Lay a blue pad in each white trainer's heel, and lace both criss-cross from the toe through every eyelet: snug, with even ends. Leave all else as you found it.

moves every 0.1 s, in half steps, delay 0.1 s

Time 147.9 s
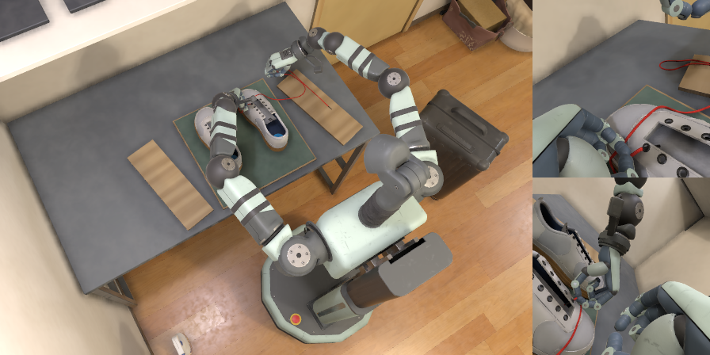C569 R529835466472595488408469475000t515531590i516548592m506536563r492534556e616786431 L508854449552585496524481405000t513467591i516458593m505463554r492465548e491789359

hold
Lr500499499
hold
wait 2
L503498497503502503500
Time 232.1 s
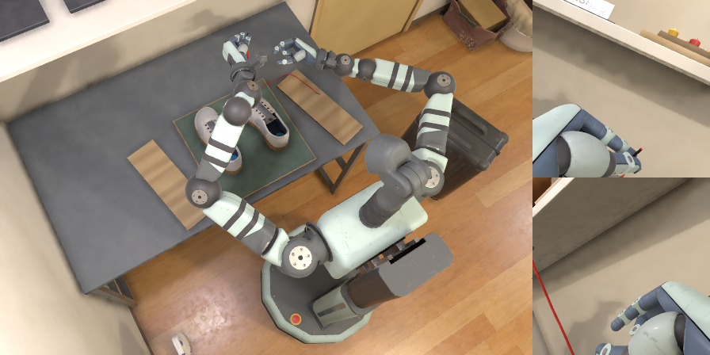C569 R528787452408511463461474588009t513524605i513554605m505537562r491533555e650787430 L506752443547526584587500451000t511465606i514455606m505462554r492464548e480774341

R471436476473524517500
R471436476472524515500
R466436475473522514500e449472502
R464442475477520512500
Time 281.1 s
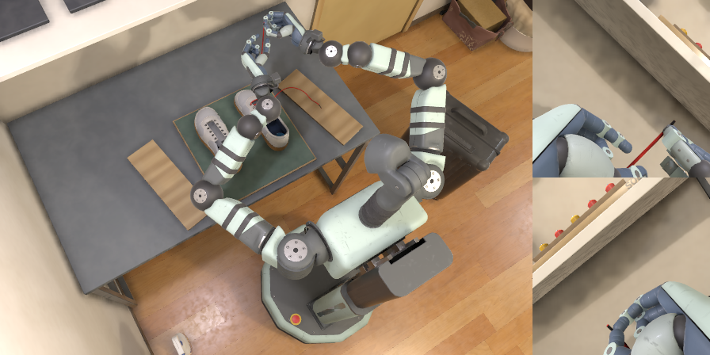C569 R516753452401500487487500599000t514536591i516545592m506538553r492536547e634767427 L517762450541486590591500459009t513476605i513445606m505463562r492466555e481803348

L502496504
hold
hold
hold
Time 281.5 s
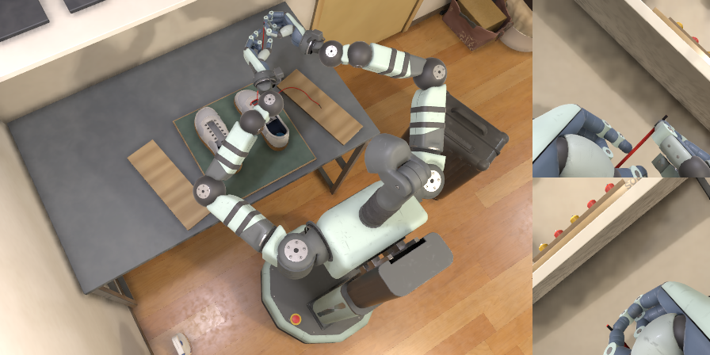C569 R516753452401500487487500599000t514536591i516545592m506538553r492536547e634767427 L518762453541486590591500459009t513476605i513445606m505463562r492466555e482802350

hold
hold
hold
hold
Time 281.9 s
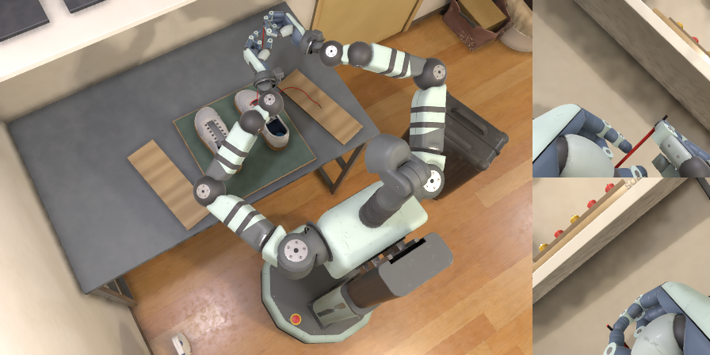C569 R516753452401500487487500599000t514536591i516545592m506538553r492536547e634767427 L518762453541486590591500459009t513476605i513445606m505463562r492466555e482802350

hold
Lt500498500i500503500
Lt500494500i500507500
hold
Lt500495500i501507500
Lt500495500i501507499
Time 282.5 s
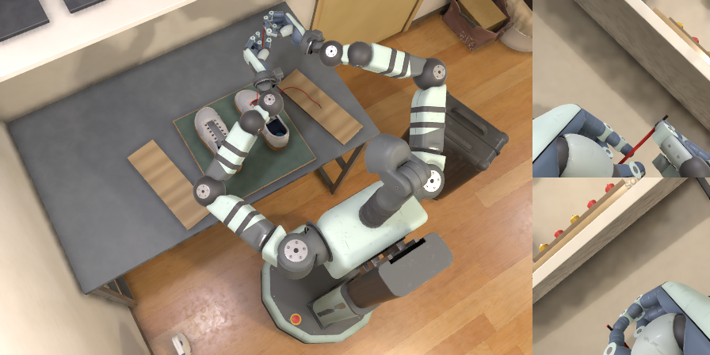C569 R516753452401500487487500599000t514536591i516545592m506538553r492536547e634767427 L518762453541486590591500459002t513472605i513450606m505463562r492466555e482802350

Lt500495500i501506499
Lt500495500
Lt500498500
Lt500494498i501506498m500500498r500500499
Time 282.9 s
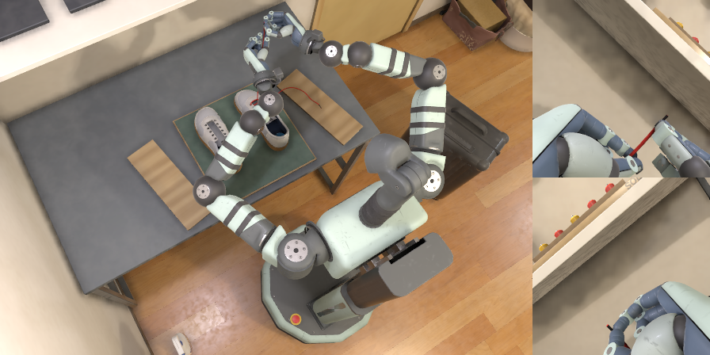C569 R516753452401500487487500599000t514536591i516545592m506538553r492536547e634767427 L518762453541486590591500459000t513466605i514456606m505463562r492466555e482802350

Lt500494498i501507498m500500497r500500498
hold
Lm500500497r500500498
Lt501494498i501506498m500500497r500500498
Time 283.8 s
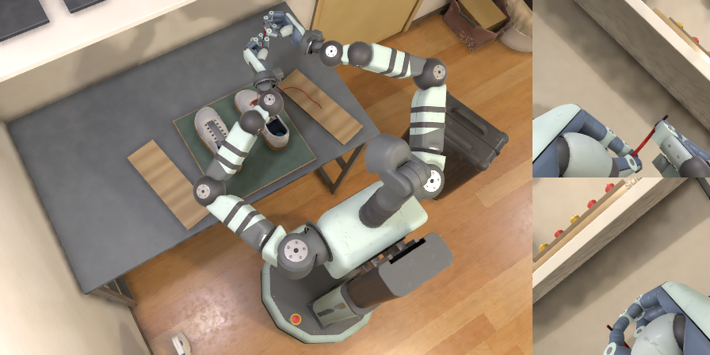C569 R516753452401500487487500599000t514536591i516545592m506538553r492536547e634767427 L518762453541486590591500459000t513466605i514458605m505463557r492466551e482802350

hold
Rt501507497i501494498
Rt501499504i499503507m500500501
Rt500481513i497523514m500499504r500499502
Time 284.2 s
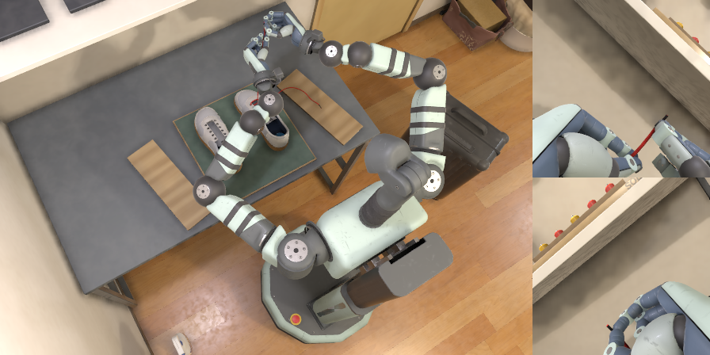C569 R516753452401500487487500599000t514536591i516545593m506538553r492536547e634767427 L518762453541486590591500459000t513466605i514458605m505463556r492465550e482802350

Rt501460513i496539511m500500506r500498505
Rt499461507i499537503m500501506r500498507
Rt498471499m500500505
Rt498486497i501508498m500499504r500500504
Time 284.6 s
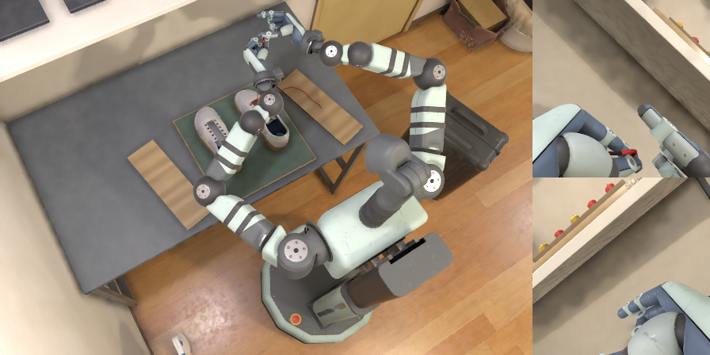C569 R516753452401500487487500599042t514504606i512581606m506537558r492534552e634767427 L518762453541486590591500459000t513466605i514458605m505463556r492465550e482802350

hold
Rt500497499
Ri500502499
hold
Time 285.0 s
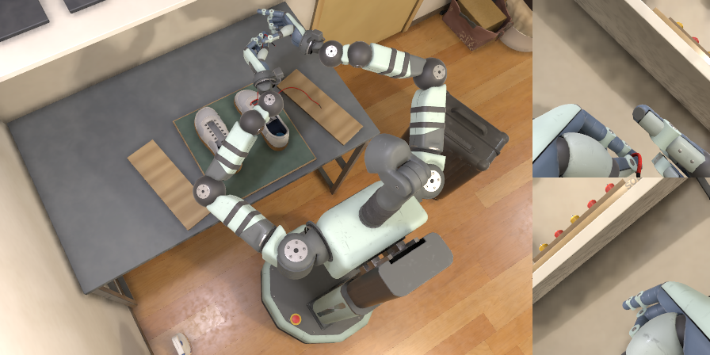C569 R516753452401500487487500599059t513490603i513588604m506536562r492534556e634767427 L518762453541486590591500459000t513466605i514458605m505463556r492465550e482802350

hold
hold
hold
hold
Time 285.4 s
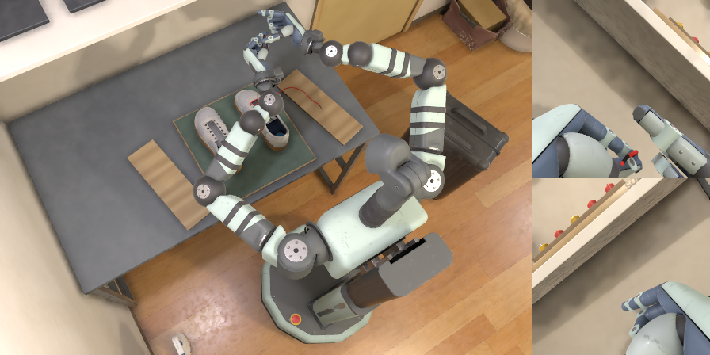C569 R516753452401500487487500599058t513490603i513585605m506536562r492534556e634767427 L518762453541486590591500459000t513466605i514458605m505463556r492465550e482802350

hold
R517498498t500509501i500497500e510512503 L487502497497502503500e498508496
R534500502501498498500t500512501i500493500 L468508497495502506500
R549512510508492496500t500514501i500491500 L441516496490504512500
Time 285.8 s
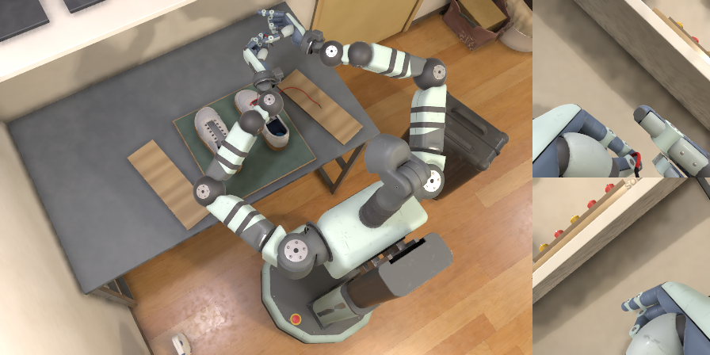C569 R517753452401500487487500599056t513491603i513584605m506536562r492534556e635767427 L517762453541487590591501458000t513466605i514458605m505463556r492465550e482802349

R553524515518486494500t500512500i500492499 L419522495486506517500
R543538520523482491500t500512500i500493499 L401526494483508520500
R529544519527478489500t500512500i500491500 L396528494483508520500
R520548519530476489500t500512500i500490500 L394530496482508522500e482490465
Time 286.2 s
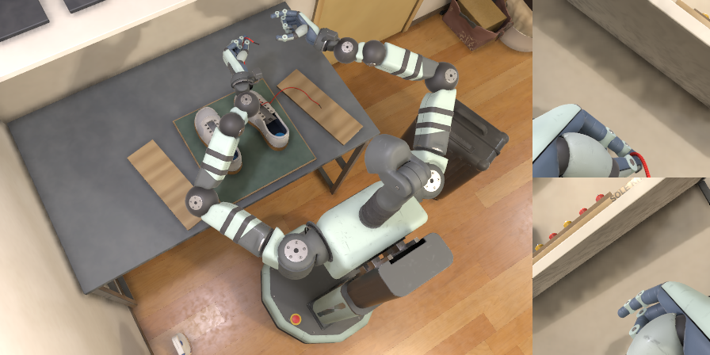C569 R526756454402505481481492598037t513506604i513574605m506536562r492534556e646773427 L504766453545497589589506455000t513466605i514458605m505463556r492465550e476802341

R520548519531476487500t500510500i500489500 L397532496481508523500e486490473
R522546518531476487500t500508500i500489500 L411540494480508525500e491486480
R523544516530476489500t500498500i500498500 L428546493478508526500e491486485
R523546516530476489500t500503499i500494499m500500499r500500499 L452552492477510528500
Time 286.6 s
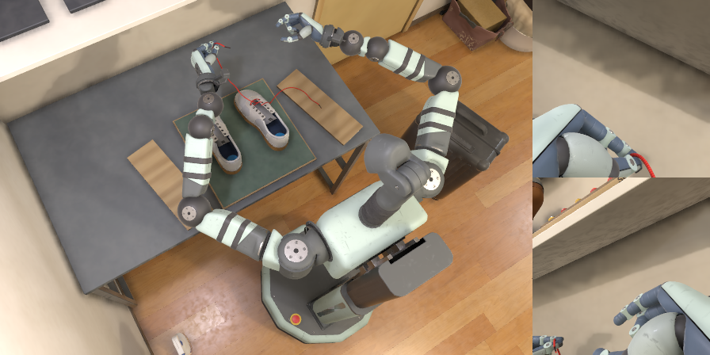C569 R531768459408521467462473588016t513520604i513560605m506536562r492534556e650778428 L481775452549519585584515448000t513466605i514458605m505463556r492465550e472799334

R522546518530476489500t499500500i500498500m499500500r499500500 L472558493476510529500
R519546518530478489500t500503500i500496500r499500500 L489560491476510529500
R516548516531478487500t500503500i500498500r500500501 L498560490476510529500
R514548511531476487500t500501500r501500500 L502560491477510528500
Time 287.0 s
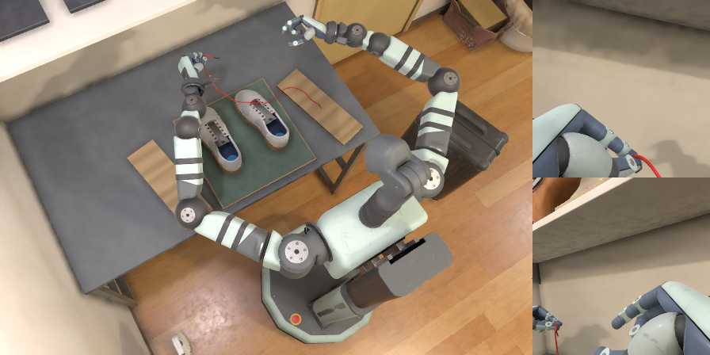C569 R535777462416535459447461575013t513521604i513557605m505536562r491534555e651781429 L474786451548539578578522441000t513466605i514458605m505463556r492465550e472796332

R511546509530476489500t500505499i500494499m500500499r501500499 L504562493477510528500
R509548508530476489500t500501500i500499500m501500500r501500500 L504562493476510529500e507502511
R505550507530478489500t500502500i500498500r499500500 L505564491476510529500e504498517
R502552504531478487500t500505499i500495499m500500499r500500499 L505564491476510529500e507500514
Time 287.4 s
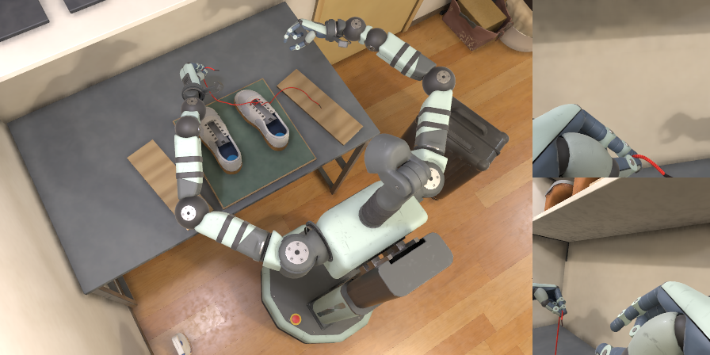C569 R538789465428553455431450552007t513524604i513553605m505536562r492534555e647781430 L474801449542563565567527431000t513466605i514458605m505463556r492465550e472795333

R500554500531476487500t500498500i500501500m500500501r499500500 L505562491477510528500e506496518
R495552496530476489500t500499501 L512560492477510528500
R491554495529478487500r500500501 L522560492477510528500
R488556493530478486500 L536558491477510528500
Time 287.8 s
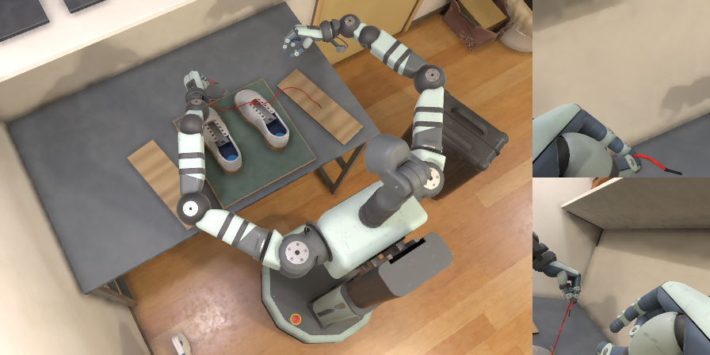C569 R538801466441569458419448528007t513525604i513553605m505536562r491534555e640781431 L475815448531581550556528422000t513466605i514458605m505463556r492465550e473795335

R486556491531476487500 L549554488478508526500
R483556489530476489500 L560542490484508523500
R482558488530478489500 L564534491486506520500
R480558486530478489500 L567530491486506517500
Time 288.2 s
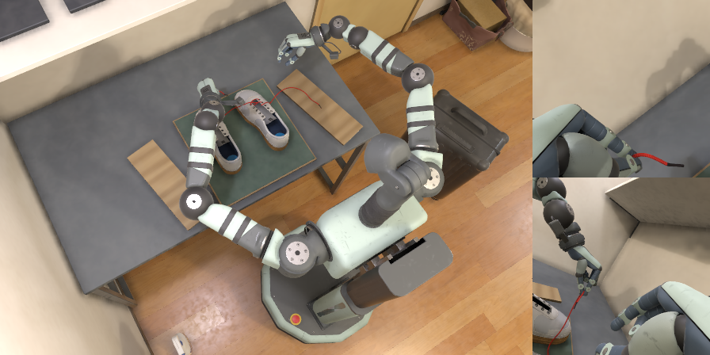C569 R536812465453581464413452506008t513524605i513554605m506536563r492534556e630781431 L482826446519591537547525415000t513466605i514458605m505463556r492465550e475794338

R482558488531478487500 L567528491487506515500e519502534
R482556488530478489500 L569528492487506515500e523502538
R485552487527478489500 L569528492487504515500e528500541
R488542490520484491500 L555522493490504512500e525500536
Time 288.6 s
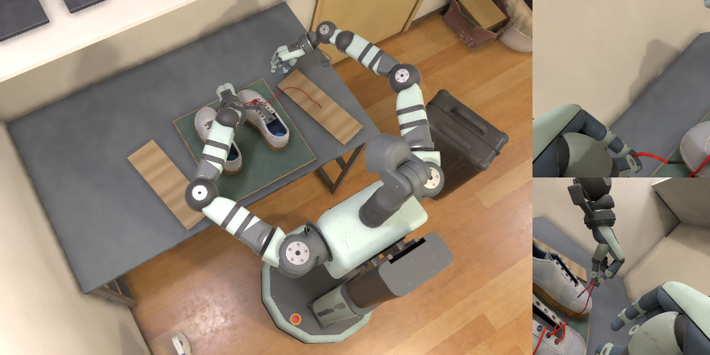C569 R532825464465591476410461482008t513524605i513554605m506536563r492534556e621781431 L495833444508596528540523411000t513466605i514458605m505463556r492465550e478793345

R494526492515490494500 L541516495492504509500
R497512495508494496500 L522508495
hold
hold
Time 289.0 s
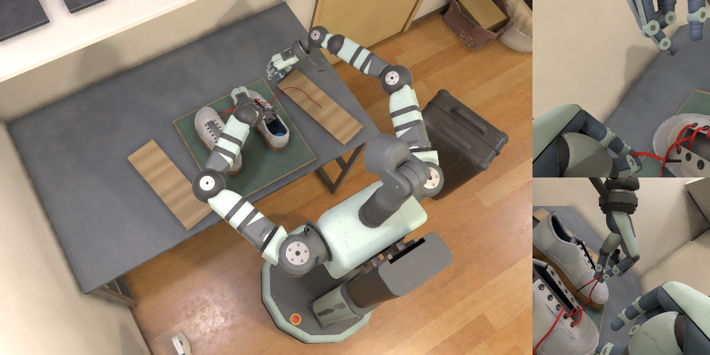C569 R530833463473595486411470467008t513524605i513554605m506536563r492534556e615781430 L505838443501598521536520409000t513466605i514458605m505463556r492465550e482793350

hold
hold
hold
hold
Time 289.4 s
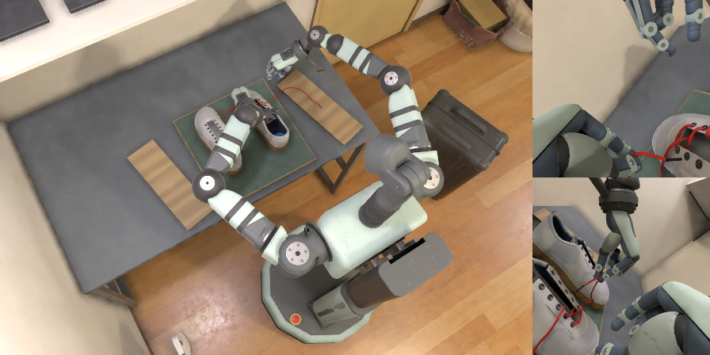C569 R530833463473595486411470467008t513524605i513554605m506536563r492534556e615781430 L505838443501598521536520409000t513466605i514458605m505463556r492465550e482793350

R503500497
hold
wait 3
L497500503500504497500
L495502509501506493500
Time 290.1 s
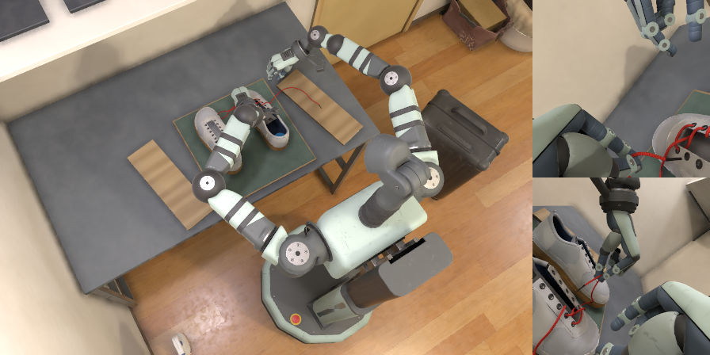C569 R530833463473595486410470467008t513524605i513554605m506536563r492534556e615781430 L505838443501598521536520409000t513466605i514458605m505463556r492465550e482793350

L495508509501506493500
L497514503501504496500
L500510500
hold
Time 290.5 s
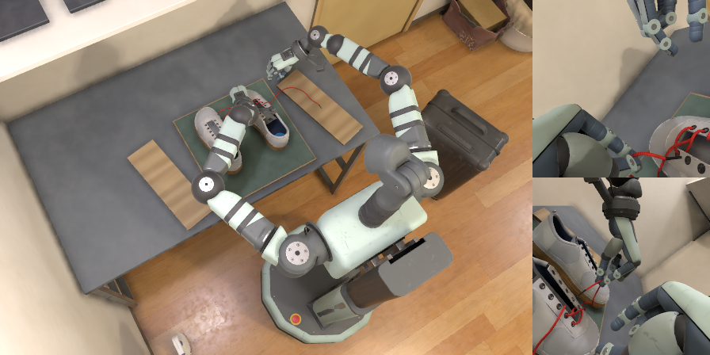C569 R530833463473595486410470467008t513524605i513554605m506536563r492534556e615781430 L505840445506598521533518407000t513466605i514458605m505463556r492465550e481795349

L501498498
hold
hold
R501498498
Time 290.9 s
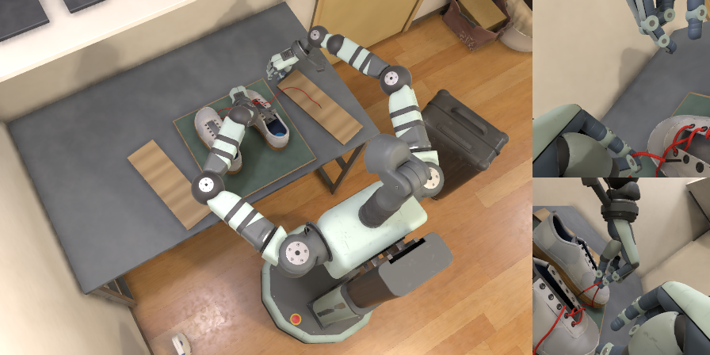C569 R530833463473595486410470467008t513524605i513554605m506536563r492534556e615781430 L504840445506597522533519407000t513466605i514458605m505463556r492465550e481795349

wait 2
L504498498
L505498497
L505500497
L504500498
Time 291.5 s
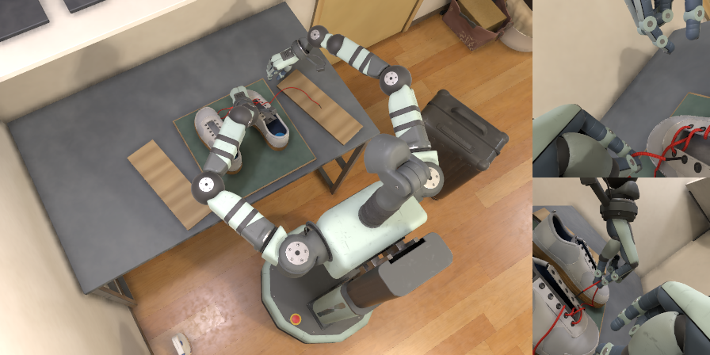C569 R530833463473595486410470467008t513524605i513554605m506536563r492534556e615782430 L505840445506597522533519407000t513466605i514458605m505463556r492465550e481795349

L504502498
L504502498
L504504498
L506504499
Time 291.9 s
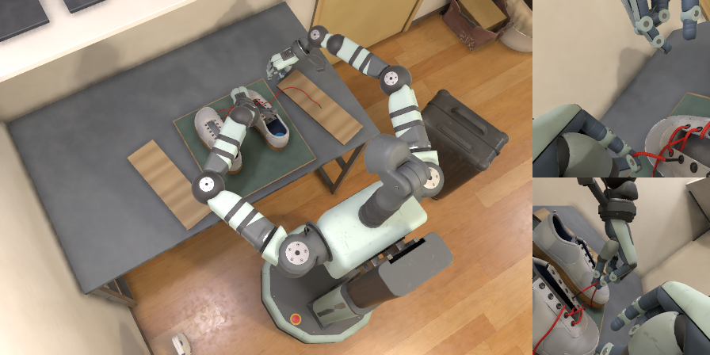C569 R530833463473595486410470467008t513524605i513554605m506536563r492534556e615782430 L506841445506597522533519407000t513466605i514458605m505463556r492465550e482795349

L506506499
L506504499
L504502498
hold
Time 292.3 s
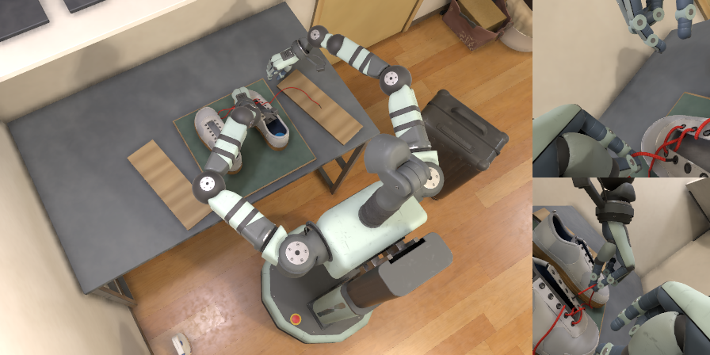C569 R530833463473595486410470467008t513524605i513554605m506536563r492534556e615782430 L507842445506597522533519407000t513466605i514458605m505463556r492465550e482796350

hold
hold
hold
hold
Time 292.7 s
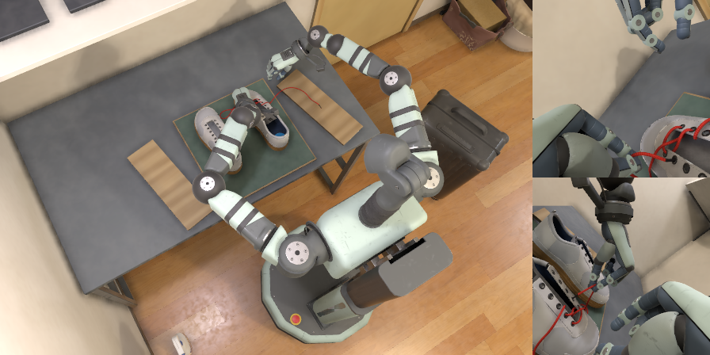C569 R530833463473595486410470467008t513524605i513554605m506536563r492534556e615781430 L507843445506597522533519407000t513466605i514458605m505463556r492465550e482796350

hold
hold
hold
hold
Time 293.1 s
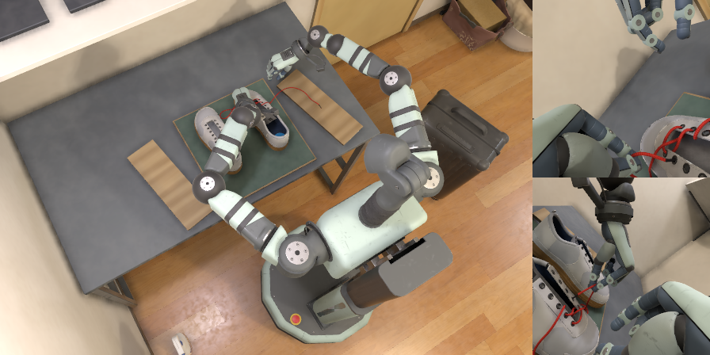C569 R530833463473595486410470467008t513524605i513554605m506536563r492534556e615782430 L507843445506597522533519407000t513466605i514458605m505463556r492465550e482796350

L498504496503504497500
L495508493505508497500
L491514492509510495500
L491516492511512493500
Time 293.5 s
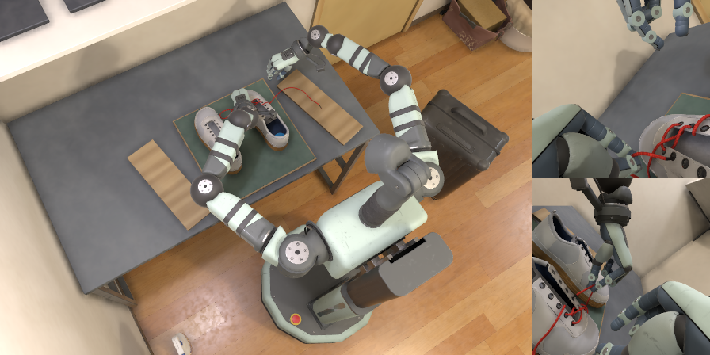C569 R530833463473595486410470467008t513524605i513554605m506536563r492534556e615782430 L506844445508597524530520407000t513466605i514458605m505463556r492465550e481797348

L492520491512514492500
L495518493512514492500
L503514497509510495500
L508508499505506497500
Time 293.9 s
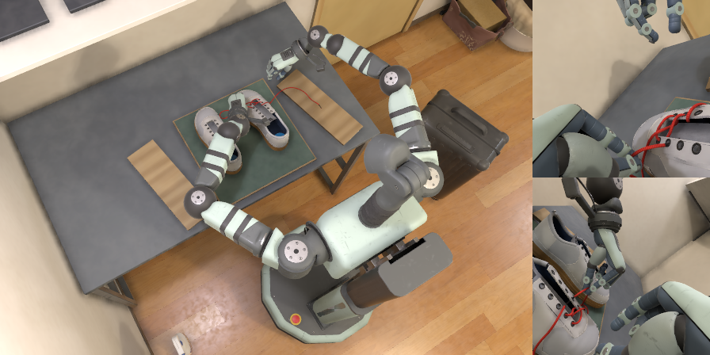C569 R530833463473595486410470467008t513524605i513554605m506536563r492534556e615782430 L505847444516594531522527406000t513466605i514458605m505463556r492465550e476802341

L516506500
L516502500e506512508
L516500500
L513500500
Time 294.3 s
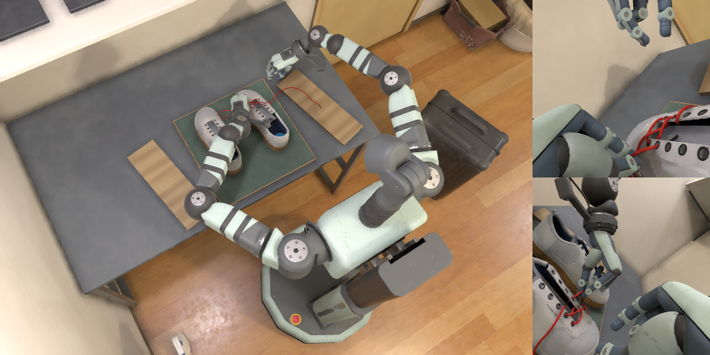C569 R530833463473595486410470467008t513524605i513554605m506536563r492534556e615781430 L507849444518593532521528406000t513466605i514458605m505463556r492465550e476804341

L508500499
hold
L501498498
hold
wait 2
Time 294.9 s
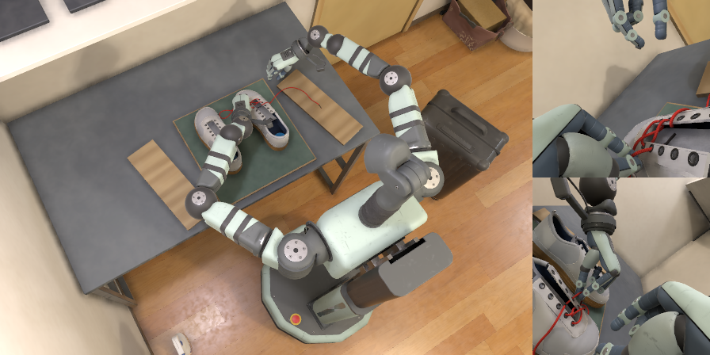C569 R530833463473595486410470467008t513524605i513554605m506536563r492534556e615781430 L508849445517593532521528406000t513466605i514458605m505463556r492465550e477805342

Lt501495498i501505498m500500501
Lt500500499i500499500m500500503r500500502
Lt500505500i499491501m500500505r500501505
Lt500507500i498488501m500500505
Lt500507500i498487500m500500504
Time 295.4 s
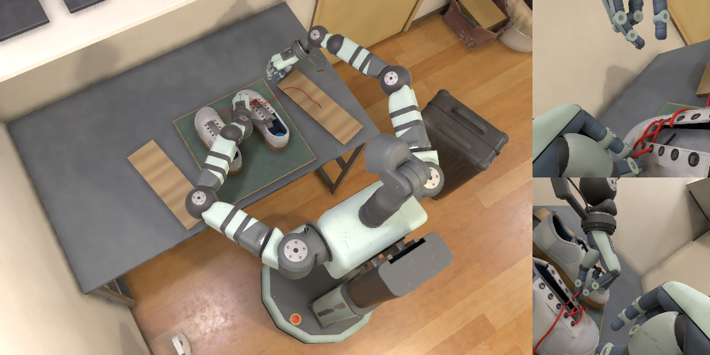C569 R530833463473595486410470467008t513524605i513554605m506536563r492534556e615781430 L508849445517593532521528406000t513469605i514457606m505463559r492466553e477805342

Lt500504500i499493499r500500502
Li500497499r500500501
hold
L501494498
L501482498
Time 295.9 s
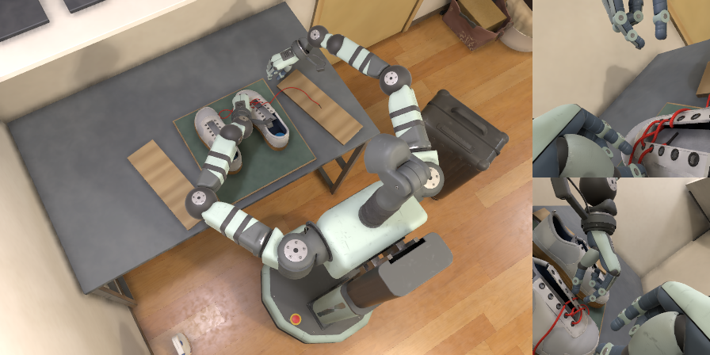C569 R530833463473595486410470467008t513524605i513554605m506536563r492534556e615781430 L508849445517593532521528406006t513474605i513448605m505463562r492466555e477805342

L504472498499498502500
L508470499496494505500
L513474503491486508500
L519482505484480513500
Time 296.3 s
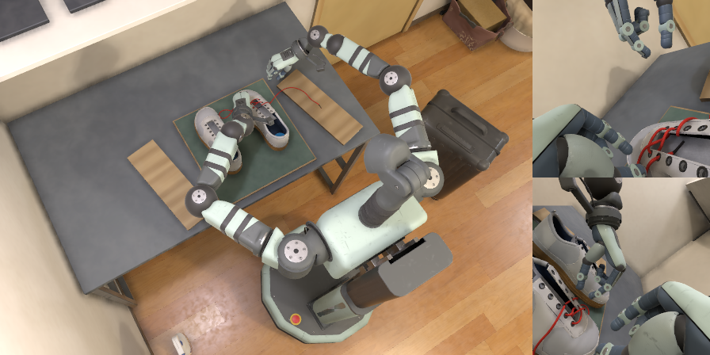C569 R530833463473595486410470467008t513524605i513554605m506536563r492534556e615781430 L509845445516594531523527406006t513474605i513448605m505463562r492466555e477802343

L523488506480476515500
L525492505479474516500
L525492505480472517500
L525494505480472517500
